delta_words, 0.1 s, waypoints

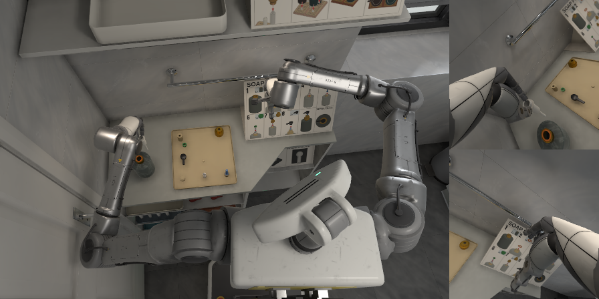R 162 1027 663, 0 100 0, 0 0 100, 104, tips 9 -10 133, 25 112 135, 7 113 135, -11 113 131. L -331 1126 569, 1 100 5, -23 5 -97, 7, tips 16 -33 134, 17 -64 135, 7 -49 68, -11 -46 60. Camera 1388, 0 91 41, 100 0 0

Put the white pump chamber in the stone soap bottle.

R right 0 tipaway 0 L left 34 down 2 near 36 ccw 3 close 7t501488497i502512496m500500500r500501501
